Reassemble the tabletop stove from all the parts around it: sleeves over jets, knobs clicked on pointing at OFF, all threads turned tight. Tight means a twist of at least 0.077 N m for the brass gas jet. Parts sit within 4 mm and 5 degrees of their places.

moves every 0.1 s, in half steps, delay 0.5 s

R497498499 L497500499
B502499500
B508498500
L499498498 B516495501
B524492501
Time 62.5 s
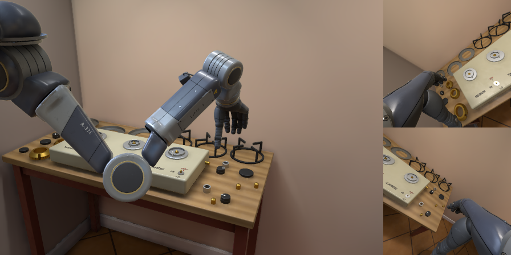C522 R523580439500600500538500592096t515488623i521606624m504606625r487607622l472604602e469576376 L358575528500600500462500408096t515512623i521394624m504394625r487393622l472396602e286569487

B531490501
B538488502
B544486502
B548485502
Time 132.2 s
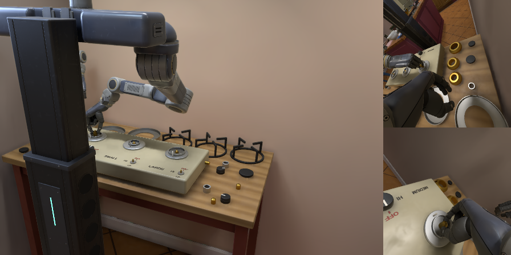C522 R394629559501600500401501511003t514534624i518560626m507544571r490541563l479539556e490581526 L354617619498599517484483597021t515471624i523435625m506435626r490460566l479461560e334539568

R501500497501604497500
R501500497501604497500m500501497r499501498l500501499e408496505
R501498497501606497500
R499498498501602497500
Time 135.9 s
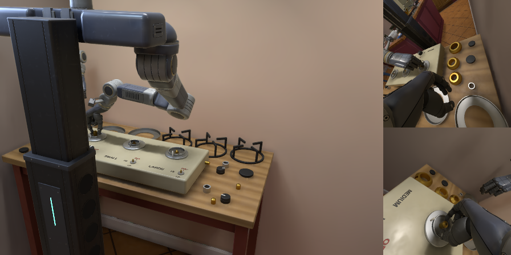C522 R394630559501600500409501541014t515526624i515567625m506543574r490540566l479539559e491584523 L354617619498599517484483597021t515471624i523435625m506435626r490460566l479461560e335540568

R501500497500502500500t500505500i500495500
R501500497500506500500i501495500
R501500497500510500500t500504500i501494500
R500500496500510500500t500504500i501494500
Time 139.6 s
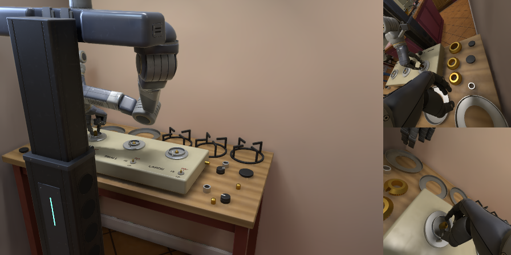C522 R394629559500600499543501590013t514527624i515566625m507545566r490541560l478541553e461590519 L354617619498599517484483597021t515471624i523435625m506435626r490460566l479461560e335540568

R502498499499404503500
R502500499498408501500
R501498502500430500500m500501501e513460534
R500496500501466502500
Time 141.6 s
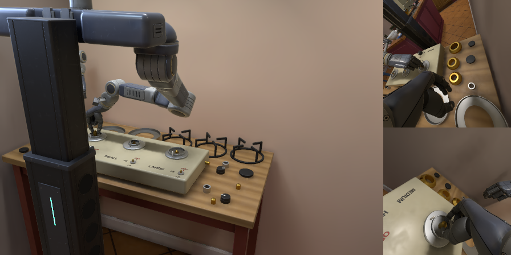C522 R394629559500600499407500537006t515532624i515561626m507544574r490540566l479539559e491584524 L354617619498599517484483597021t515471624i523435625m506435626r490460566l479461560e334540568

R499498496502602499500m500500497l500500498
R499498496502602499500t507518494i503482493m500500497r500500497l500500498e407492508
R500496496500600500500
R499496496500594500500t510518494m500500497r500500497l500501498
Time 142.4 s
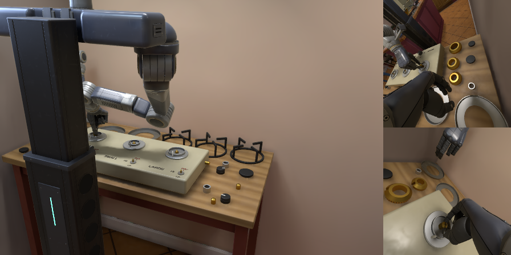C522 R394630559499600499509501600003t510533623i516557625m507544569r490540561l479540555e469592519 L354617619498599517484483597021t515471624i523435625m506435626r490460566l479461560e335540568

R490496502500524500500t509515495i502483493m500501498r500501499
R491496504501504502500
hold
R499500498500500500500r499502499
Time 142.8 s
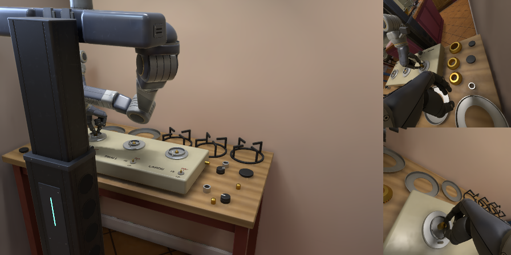C522 R395630559499600500571501571000t508535623i516555624m507544566r490540558l479541553e450587518 L354617619498599517484483597021t515471624i523435625m506435626r490460566l479461560e335540568

hold
hold
hold
Rt509510497
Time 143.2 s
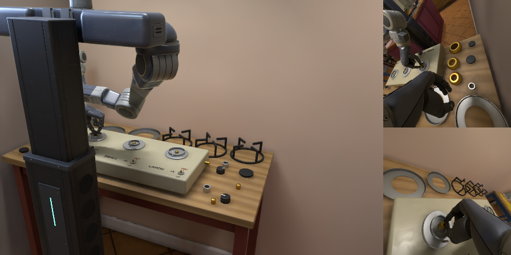C522 R395630558500600500588500548000t507538622i516556625m507545563r490542556l478542551e443583518 L354617619498599517484483597021t515471624i523435625m506435626r490460566l479461560e335540568

Rt508507498i502489495m500500501r500499501l500500501
Rt507497501i500500499m500500502r500497503l500499503
Rt507487503i499511501m499497508r500497508l500499505
R494496502t507485504i498514502m499499506r500499505l501498505
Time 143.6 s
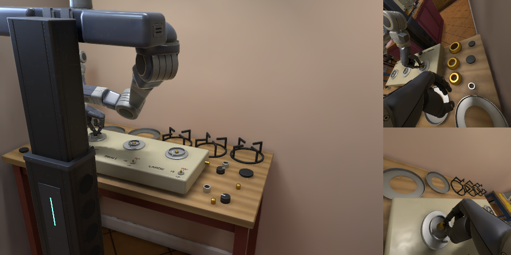C522 R396630558501600500588499548000t508542621i517553624m507545563r490543556l478542551e443584518 L354617619498599517484483597021t515471624i523435625m506435626r490460566l479461560e335540568

Rt509484504i498514502r500500504
Rt507491502i499506501m500500502r500500502l500500502
Rt503497501i500501500m500500502r500500502l500500502
Rt499501500m500500502r500500502
Rt498503499m500500502r500500502
Rm500500502r500500502l501500501
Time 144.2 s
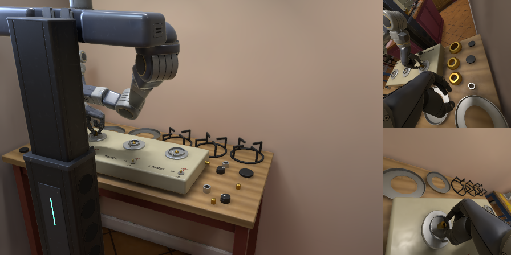C522 R396630558501600500588499548000t509536622i516558624m506543568r490540561l478541554e443584518 L354617619498599517484483597021t515471624i523435625m506435626r490460566l479461560e335540568

R497498499500498500500m500500502
R494496502501496502500m500500502
R494496502501492502500l500499501
R497498499501486502500
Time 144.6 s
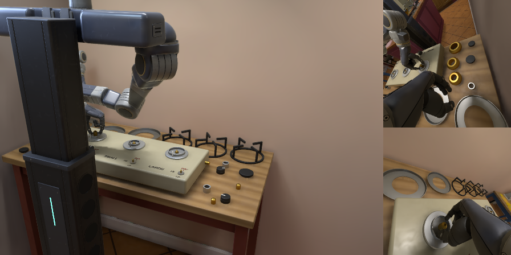C522 R395630559500600500588500548016t517524625i515567626m506543571r490540564l478540558e443584518 L354617619498599517484483597021t515471624i523435625m506435626r490460566l479461560e335540568

R501498497501460502500
R503498497500428500500
R503500497500408500500
R501500497500404500500e590524506
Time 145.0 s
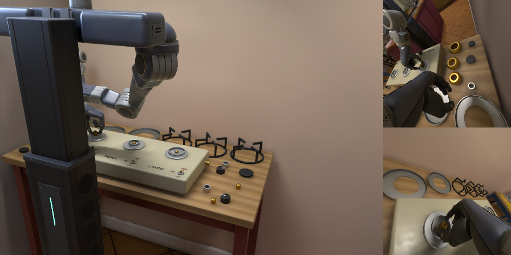C522 R395630559500600500587500549014t515526624i515567626m506543573r490540566l479540559e443583518 L354617619498599517484483597021t515471624i523435625m506435626r490460566l479461560e335540568

R501500497500404500500
R501500497500402500500
R500498496500402500500e590510496
R501498497500402500500
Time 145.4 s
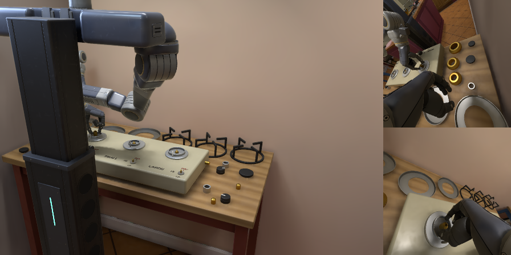C522 R394629559499600500568501573014t515527624i515567626m506543574r490540566l478539560e451587518 L354617619498599517484483597021t515471624i523435625m506435626r490460566l479461560e335540568

R501500497500402500500e577488505
R501498497501404502500
R502498499499406503500
R503498501498408501500
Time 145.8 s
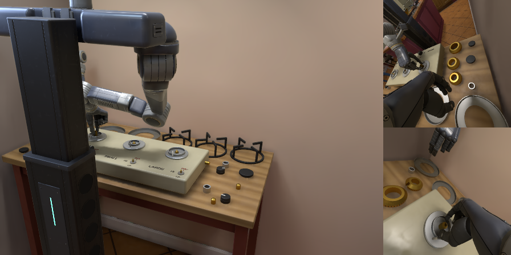C522 R394630559500600499502501600014t515527624i515567626m506543574r490540566l478539560e470592518 L354617619498599517484483597021t515471624i523435625m506435626r490460566l479461560e335540568

R501498502500432500500
R501498502501468502500e506478517
hold
hold
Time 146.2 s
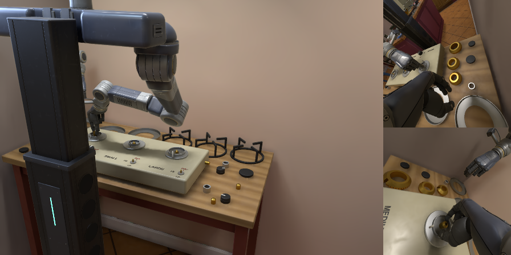C522 R394630559501600499441501581014t515527624i515567626m506543574r490540566l478539560e486590519 L354617619498599517484483597021t515471624i523435625m506435626r490460566l479461560e335540568

hold
R501498497
hold
R502498495
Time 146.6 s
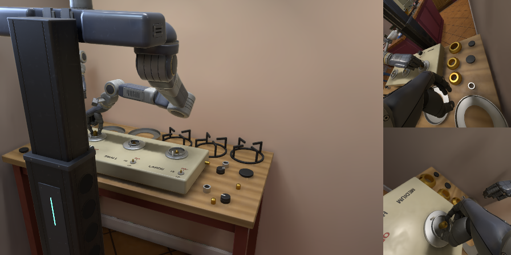C522 R394630559500600500407500536014t515527624i515567626m506543574r490540566l478539560e491583524 L354617619498599517484483597021t515471624i523435625m506435626r490460566l479461560e334540568

hold
hold
hold
Rt500504500i500494499
R499498498500504500500
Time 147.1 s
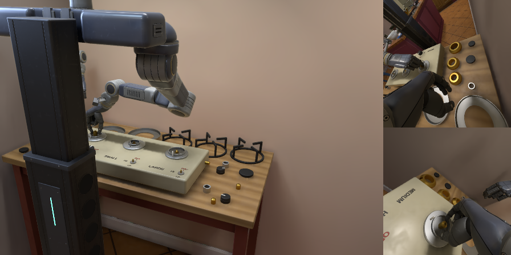C522 R394629559500600500407500536014t515527624i515567626m506543574r490540566l478539560e491583524 L354617619498599517484483597021t515471624i523435625m506435626r490460566l479461560e334540568

Rt500504500i500494500
R501498497502506499500t500504500i501496500
R501498497502510499500i501496500
R501500497500520500500t500504500i500499500
R501500497500542500500t500503499i500495498
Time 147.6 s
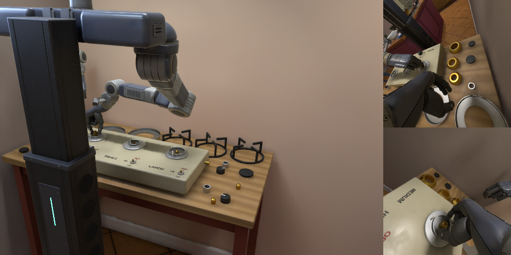C522 R394629559500600500407500536011t515528624i515565625m506543574r490540566l478539560e492583524 L354617619498599517484483597021t515471624i523435625m506435626r490460566l479461560e334540568

R501500497500564500500t501512496i502486495m500500498r500500498l501501498
R500498496500580500500t503520492i504478491m500500497r500500497
R500498496500588500500t503522491i504477490m500500497l501501497e447524486
R500498496502592499500t505522492m500500497r500500497
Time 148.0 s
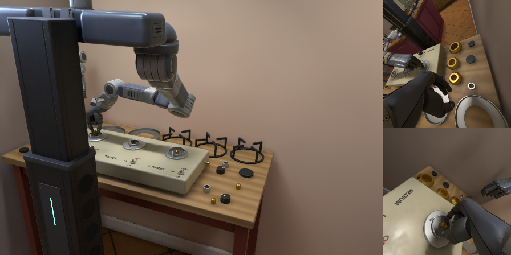C522 R394629559500600500409500542006t515532624i516561626m506543574r490540566l478539560e491584524 L354617619498599517484483597021t515471624i523435625m506435626r490460566l479461560e334540568

R499498496502588499500t507521492m500500497r500500497l500500498
R498498494500556500500t509521492m500500497l500500498
Rt511521492i496479491m500500497r500500497l500500498
R499496496500502500500t513521492i496479490m500500497l500501498
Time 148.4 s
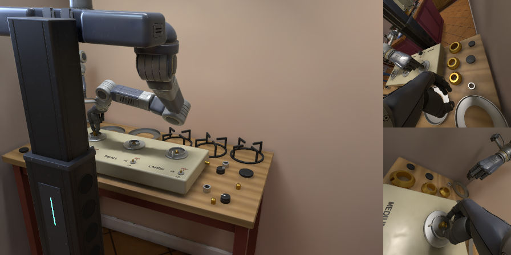C522 R394629559500600499441501581002t512534623i517559625m506543572r490540564l479540558e487590519 L354617619498599517484483597021t515471624i523435625m506435626r490460566l479461560e334540568

hold
R499498496t511516495i497480491m500500498r500500498l500500499 L503502497
R501498497t504506499i500494498m500500501r500501500l500499500 L503520497500496500500
R503494497t500499500i503500500r500500501l500499501 L506542498500492500500
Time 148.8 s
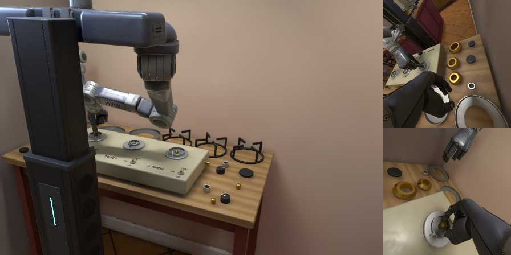C522 R394629559500600499488501599000t509535623i524557625m506543568r490540561l479540555e474592518 L354617619498599517484483597021t515471624i523435625m506435626r490460566l479461560e335540568

R511476494t500499499i506502500e508492510 L510556498500490500500
R522458491t500497500i503502500 L511562500501488502500
R553460488500492500500t500494500i501506500m500500501r500500501l501500501 L511564500501488502500
R584468485498480501500t503486501i498515501m500500504r500500502l501500502 L511562500500488500500
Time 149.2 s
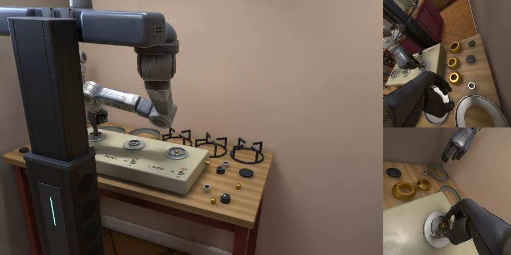C522 R394629559500600500488500599001t509534623i517557625m506543566r490540559l478540553e474592518 L354618619498599517484483597021t515471624i523435625m506435626r490460566l479461560e335540568

R602484481498472501500t504488501i496514500m500500505r500500504l500500503e599520450 L513552499502488499500e529532508
R604498480500466500500t504491501i495510500m500500505r500500504e604518435 L510542498503490501500
R604506480499464498500t503496501i496504500r500500502l500500502e599514422 L505524496
R602506481499466498500i496501500m500500502r500500502l500500502e592506416 L500506496500498500500
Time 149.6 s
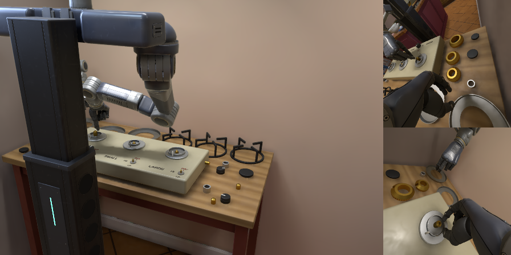C522 R398623559500600500487500599004t509532623i523560625m506543567r490540560l478540555e476591519 L355631620496599516476483596021t515471624i523435625m506435626r490460566l479461560e338547569

R602506480500466500500e592492416
R604506480500464500500l501500501e594476421
R608506480499464498500i499500500r500500501e592460426 L501498497
R608508480499466498500e585448431
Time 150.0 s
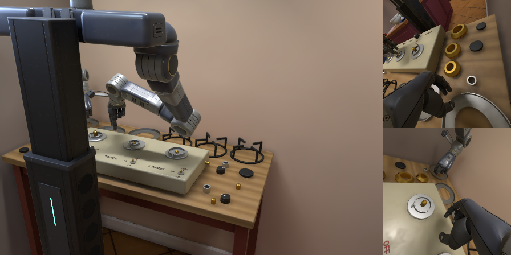C522 R419621555499600499465500594024t513520624i519574626m506543573r490540564l478540557e496596508 L358642620495598516469483593021t515471624i523435625m506435626r490460566l479461560e343555571

R606508481500466500500
R604508482500464500500
R604506480500464500500
R602506481500464500500
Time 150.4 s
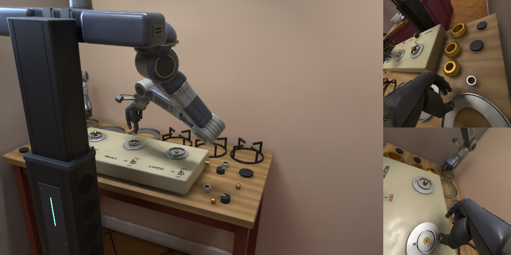C522 R438622551499600500444500583025t515519625i516575626m506543574r490540566l478539559e516595490 L357643620495599516468483593021t515471624i523435625m506435626r490460566l479461560e344556571

R602506481498464501500
R602506481498464501500
R601506479500464500500
R599506479500464500500
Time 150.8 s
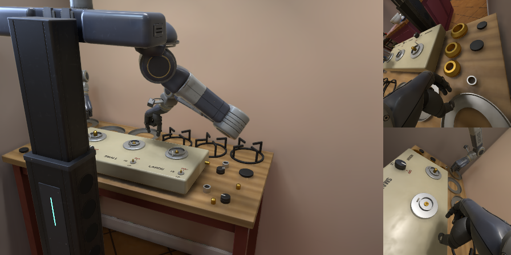C522 R463624547500600500422500563025t515519625i515575626m506543574r490540566l479539559e533583475 L357643620495599516468483593021t515471624i523435625m506435626r490460566l479461560e344556571

R600506481500462500500
R602508481499462498500e512478510
R602508481499464498500e515474516
R600508481500464500500e512476521
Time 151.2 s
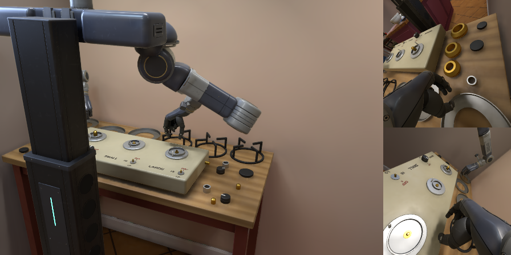C522 R483625544500600499410500544025t515519625i515575626m506543574r490540566l479539559e539573465 L357643620495599516468483593021t515471624i523435625m506435626r490460566l479461560e344556571

R599510479500464500500e511476528
R597514480501464497500e510480537
R592528482501464497500e506486543
R578540485500464500500e501490549
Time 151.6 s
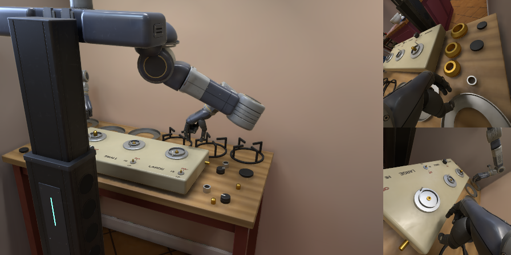C522 R508627539500600500401500515025t515519625i515575626m506543574r490540566l479539559e541570463 L357643620495599516468483593021t515471624i523435625m506435626r490460566l479461560e344556571

R551544489500468500500
R524540495499476498500
R507526495499486498500
hold
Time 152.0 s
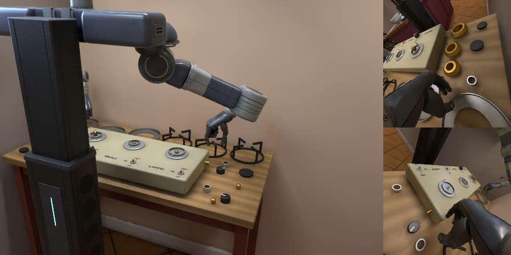C522 R530630535500600500401500488025t515519625i515575626m506543574r490540566l479539559e543565468 L357643620495599516468483593021t515471624i523435625m506435626r490460566l479461560e344556571

hold
hold
hold
hold
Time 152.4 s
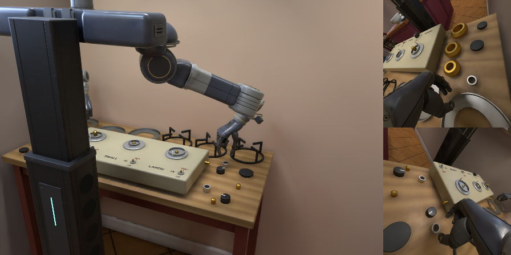C522 R539639534500600500405499468025t515519625i515575626m506543574r490540566l479539559e543565477 L358643620495599516468483593021t515471624i523435625m506435626r490460566l479461560e344556571

R498500501 L501498497
L503498497
hold
R497498499
hold
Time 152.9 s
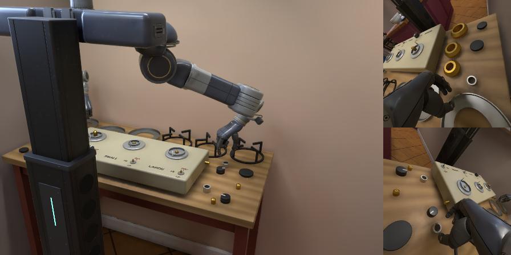C522 R539640533500600500406500467025t515519625i515575626m506543574r490540566l479539559e543565477 L357643620495599516468483593021t515471624i523435625m506435626r490460566l479461560e344556571

hold
L499510498
L499522496
L500528496
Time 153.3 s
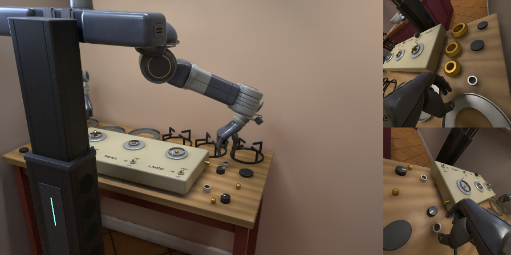C522 R539640534500600500406500467025t515519625i515575626m506543574r490540566l479539559e543565478 L358643620495599516468483593021t515471624i523435625m506435626r490460566l479461560e344555571

L499528498502500499500
L499526498
L499522496
L500516496
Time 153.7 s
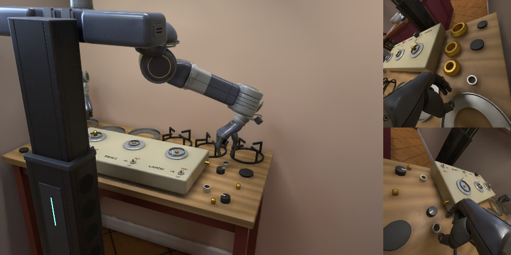C522 R539640534500600500406500467025t515519625i515575626m506543574r490540566l479539559e543565478 L358643620495599516468483593021t515471624i523435625m506435626r490460566l479461560e345556571

L501510497
hold
hold
hold
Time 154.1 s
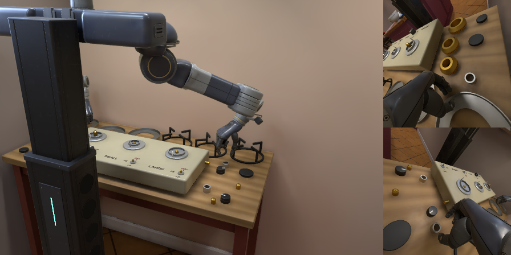C522 R539640534500600500406500467025t515519625i515575626m506543574r490540566l479539559e543565478 L358650620495598517468483593021t515471624i523435625m506435626r490460566l479461560e348560571

L499498496t500494500i500504501m500506500
Li500504500
Li500505500m500506500
Lt500495500i500506500m500506500
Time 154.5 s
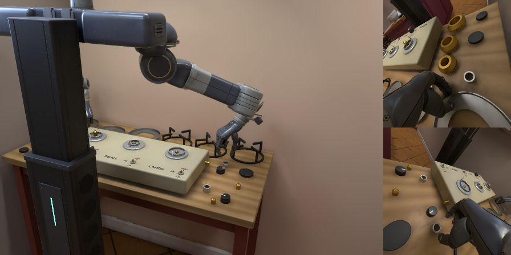C522 R539640534500600500406500467025t515519625i515575626m506543574r490540566l479539559e543565478 L358652620495598517468482593021t515471624i523435625m506435626r490460566l479461560e350562571

Lt500496500m500506500
Lt500496500i500505500m500506500
Lt500495500i500506500m500505500
Lt500495500i500506500m500501500
L499494498505500502500t500495498i500503499m500504498
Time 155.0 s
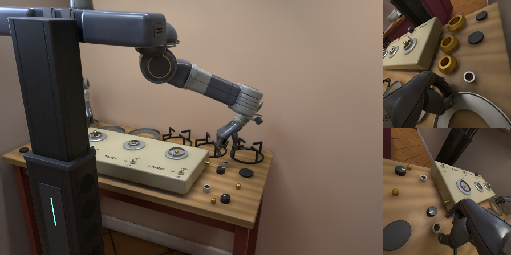C522 R539640534500600500406500467025t515519625i515575626m506543574r490540566l479539559e543565478 L358652620495598517468482593010t515465624i523440625m506441626r490460566l479461560e350562571

L499486496515500505500t501485494i498506496m499509495r500499498l500500498
L500478494522498507500t503476488i497511494m499514492r500500497
L500474494522498507500t503473487i497512494m498514492l501500497e441460480
L500474494520500507500t503473487m497515492r500500497
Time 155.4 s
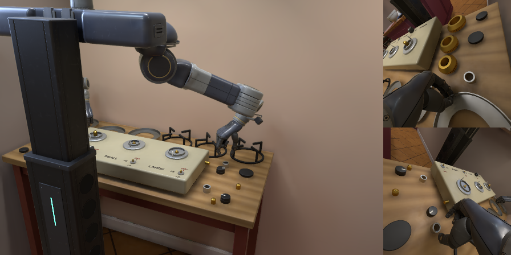C522 R539640534500600500406500467025t515519625i515575626m506543574r490540566l479539559e543565478 L358652620495598517468482593000t515461625i524446626m506447627r490460566l479461560e350562571

L502474495520500507500r500500497l501499497
L504472494517498504500
L510464488510490503500m496513493r500500497l500500498
L519458478503482501500l500500498
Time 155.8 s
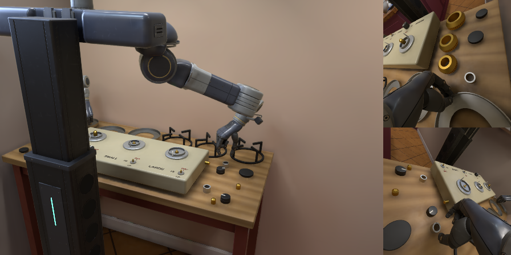C522 R539640534500600500406500467025t515519625i515575626m506543574r490540566l479539559e543565478 L358649620491596528468471590000t516460624i523448625m509448625r490460564l478461558e340558568

L540458459500472500500
L557462442500466500500t502471486i497510496r500499497l500499498e484468491
L563464435500466500500e486466492
L562468433500464500500e492470497
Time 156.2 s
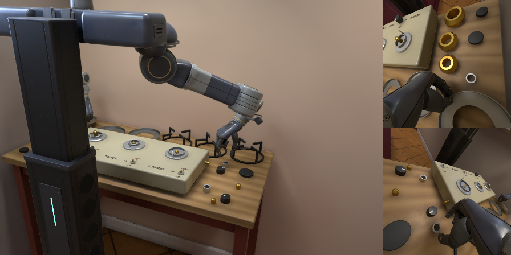C522 R539640534500600500406500467025t515519625i515575626m506543574r490540566l479539559e543565478 L358644619487591539469459586000t516460624i523448625m508449625r490460561l479460555e331551564

L562470433500464500500r500499499l500499498
L562470433500464500500
L563468435500464500500e504476505
L565468435500464500500r500499499e510474509
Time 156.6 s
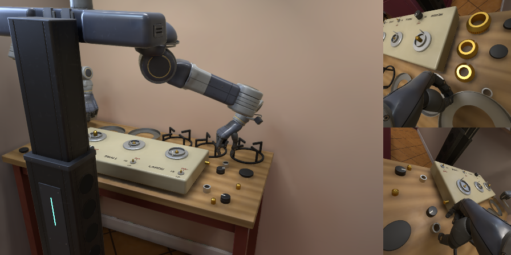C522 R539640534500600500406500467025t515519625i515575626m506543574r490540566l479539559e543565478 L368635610478591536452457577000t516460624i523448625m509449625r490460558l478459553e326544561

L563470435500466500500e513474512
L562470433500464500500e518478514
L562470433500464500500e527476520
L562470433500464500500e530474523
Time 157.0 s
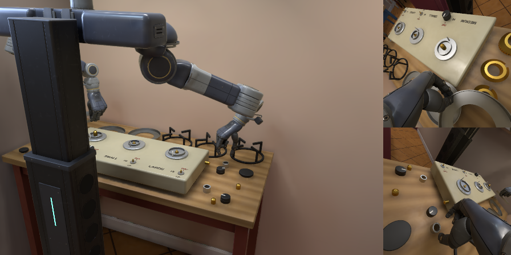C522 R539640534500600500406500467025t515519625i515575626m506543574r490540566l479539559e543565478 L381629595469590529433457561000t516460624i522448625m508449625r490459557l478458551e325538560

L563470435500464500500e538480526
L561472436500464500500e545484528
L559478437500464500500e547488529
L553486443500466500500e549494528
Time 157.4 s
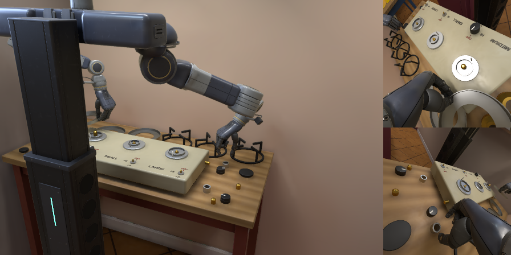C522 R539640534500600500406500467025t515519625i515575626m506543574r490540566l479539559e543565478 L393623583463590521421457544000t516460624i522448625m508449625r490458556l478458551e327533563

L537500458500470500500e543506522
R499498498 L520510475500476500500e529510515
L506508489
hold
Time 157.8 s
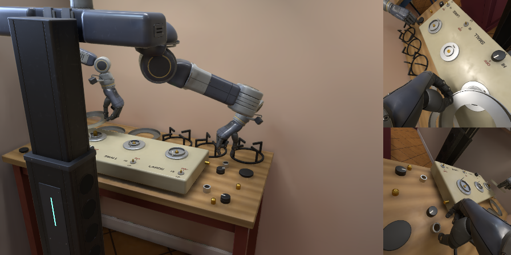C522 R539640534500600500406500467025t515519625i515575626m506543574r490540566l479539559e543565478 L408616567458590510412457519000t516460624i522448625m508449625r490458556l478458551e335528568

hold
hold
Lt501471486i499510496r499499500
hold
